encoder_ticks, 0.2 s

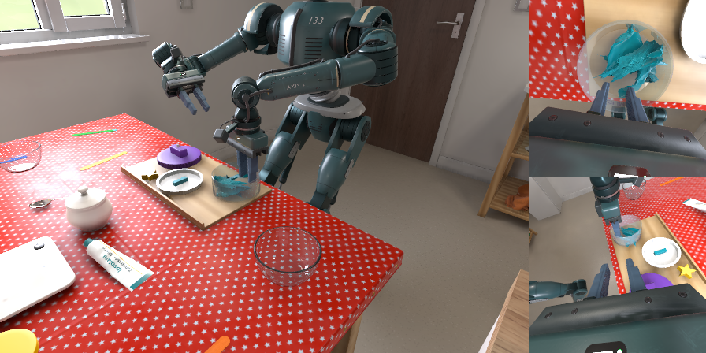R joints 55 34 -46 93 -84 68 -40, 518 -45 910, 10 82 -57, 99 -13 -1, 30. L joints 88 30 -100 75 91 -79 -145, 551 174 792, 0 0 -100, -17 -99 0, 30. Torso joints 295. Base. Camera 1056 683 1196, -65 -58 -50, -67 74 0
2671,2437,1526,3109,1092,2820,1587,30,3048,2392,914,2900,3083,1150,400,30,295,0,0,2048

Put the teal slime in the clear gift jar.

2671,2437,1526,3109,1092,2820,1587,30,3063,2391,924,2900,3091,1128,410,30,295,0,0,2048
